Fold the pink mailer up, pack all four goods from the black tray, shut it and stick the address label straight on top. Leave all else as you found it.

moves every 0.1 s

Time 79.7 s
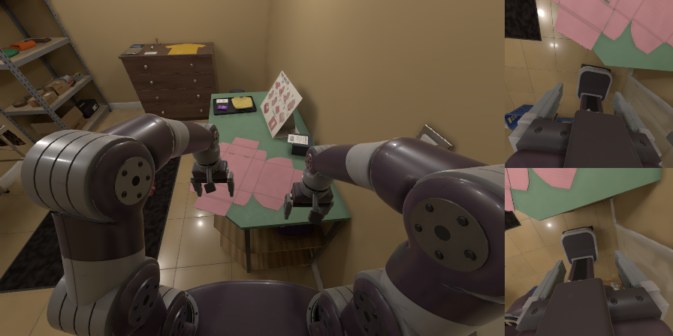C546 R537630325500600501600500500094e545534268 L469630345500600501600500500094e456540286 E500547

R500499499 L500499499
R500497499 L500497499
R500491499e500492500 L500491500e500492500
R500484499e500483501 L500483500e500483501
R500477499e500478500 L500477499e500478500
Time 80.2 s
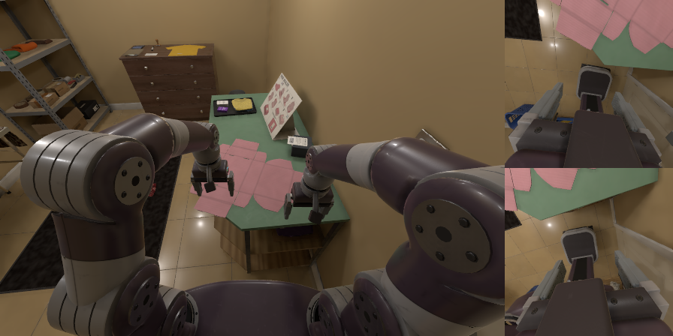C546 R537630325500600501600500500094e545535268 L469629345500600501600500500094e456541286 E500547

R500472499e500478497 L500473499e499478497
R500474500e500478498 L500474499e500478498
R500478499e500479500 L500477498e500478500
R500480499e500479501 L500480499e500479501
R500478499e500479500 L500478500e500479500
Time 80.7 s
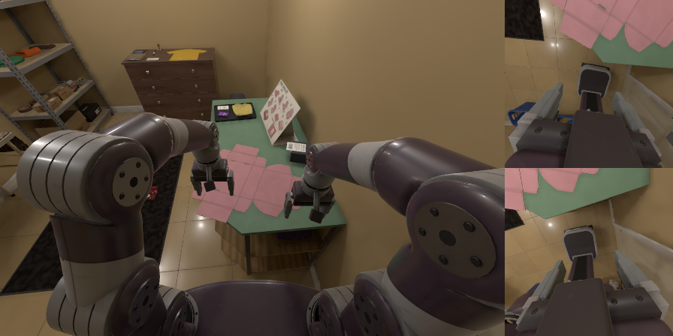C546 R537629325500600501600500500094e545535267 L469628345500600501600500500094e456541285 E500547

R499478500e500479500 L499479499e500479500
R499478499e500479500 L499479499e500479500
R500482499e500479502 L500482499e500480501
R500488499e499482504 L500487499e501483502
L500495499
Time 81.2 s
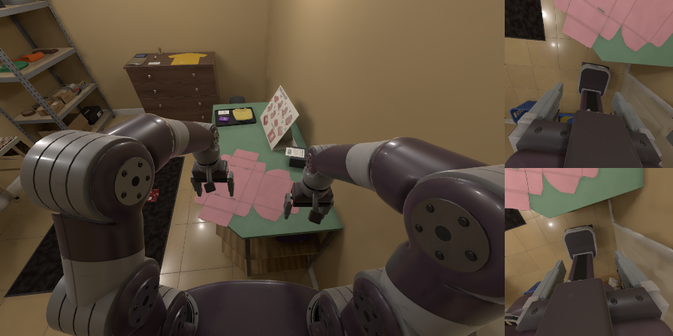C546 R537630325500600501600500500094e545535268 L469630345500600501600500500094e456540286 E500547

hold
hold
hold
R500499499
hold
B500503497
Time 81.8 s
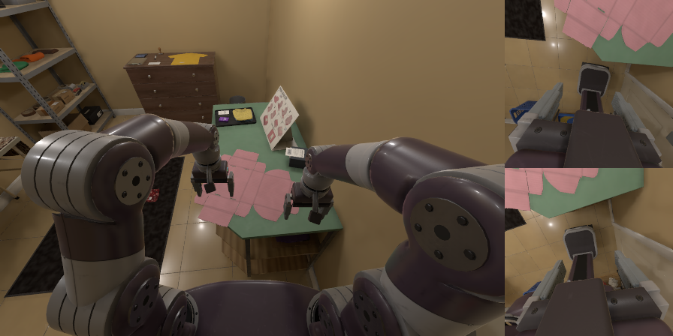C546 R537630325500600501600500500094e545534268 L469630345500600501600500500094e456540286 E500547

B500508493
B500513490
B500518486
B501523482
B501527478
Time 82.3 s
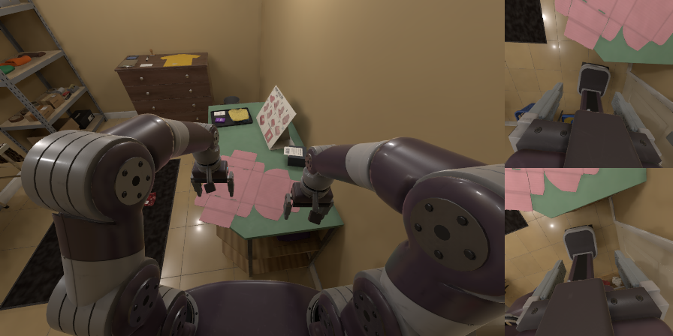C546 R537630325500600501600500500094e546534269 L469630345500600501600500500094e457540286 E500547

B501531475
B501536471
B502540468
B502544464
B502547461
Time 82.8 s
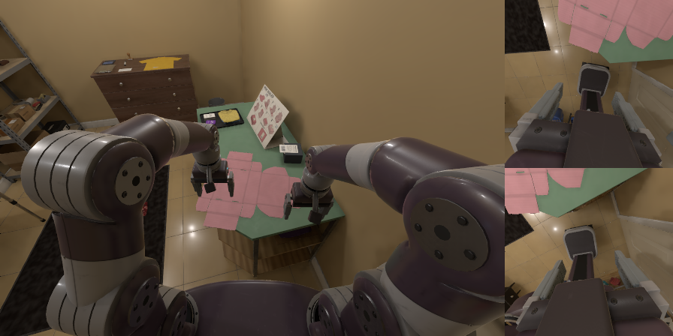C546 R537630325500600501600500500094e547534269 L469630345500600501600500500094e458540285 E500547

B502552458
B502555456
B503558453
B503561451
B503564448
